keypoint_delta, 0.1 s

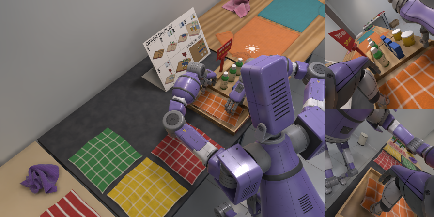R 329 1186 984, 0 100 0, -66 0 -75, 70, tips 15 4 124, 21 89 125, 4 89 125, -12 90 122. L 203 1181 1119, 0 100 0, -66 0 -75, 74, tips 15 -4 124, 21 -89 126, 4 -97 124, -13 -89 122. Base. Camera 1256, -2 77 64, 100 3 0

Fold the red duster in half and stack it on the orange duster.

R493484491504500502498500496t500500500i500500500m500500500r500500500 L492485489503501503497501497t500499500i500501500m500507501r500500500 B500500500
